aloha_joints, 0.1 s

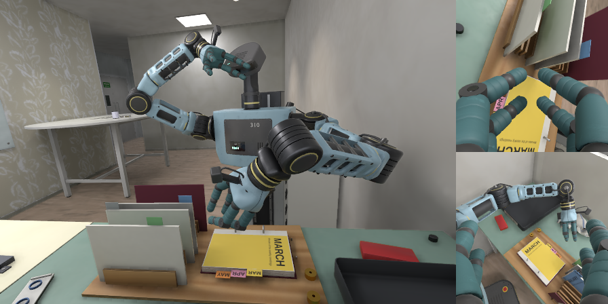R joints 121 39 -43 120 -69 80 -52, 257 3 523, 42 76 -49, 89 -44 9, 112, tips 19 -66 131, 19 66 131, -19 66 131, -19 -66 131. L joints 76 39 -60 80 -68 84 -97, 536 91 198, -7 -69 -72, -71 -47 53, 11, tips 18 14 131, 19 -13 131, -19 -13 131, -19 13 131. Torso joints 626. Base. Camera 896 298 438, -87 -43 -24, -43 90 -6
[1.321, 0.681, -1.050, 1.388, -1.182, 1.463, -1.700, 0.10, 0.018, 0.014, 0.131, 0.019, -0.013, 0.131, -0.019, -0.013, 0.131, -0.019, 0.013, 0.131, 2.119, 0.678, -0.746, 2.101, -1.204, 1.390, -0.910, 1.00, 0.019, -0.066, 0.131, 0.019, 0.066, 0.131, -0.019, 0.066, 0.131, -0.019, -0.066, 0.131, 0.626, 0.000, 0.000, 0.000]

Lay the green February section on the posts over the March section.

[1.366, 0.635, -1.047, 1.482, -1.316, 1.335, -1.794, 0.10, 0.018, 0.015, 0.131, 0.019, -0.013, 0.131, -0.019, -0.014, 0.131, -0.019, 0.014, 0.131, 2.119, 0.678, -0.746, 2.100, -1.204, 1.390, -0.911, 1.00, 0.019, -0.066, 0.131, 0.019, 0.066, 0.131, -0.019, 0.066, 0.131, -0.019, -0.066, 0.131, 0.626, 0.000, 0.000, 0.000]
